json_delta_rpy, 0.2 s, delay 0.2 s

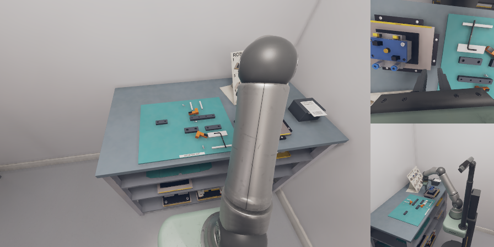R 530 -237 131, -1 -2 -100, -18 98 -1, 24. Base. Head -9 49. Camera 10 139 660, 65 -10 -75, -15 -99 0

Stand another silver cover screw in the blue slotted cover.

{"arm": {"position": {"x": 26.7, "y": 37.1, "z": 1.1}, "rotation": {"roll": -0.4, "pitch": 0.6, "yaw": 5.7}}}
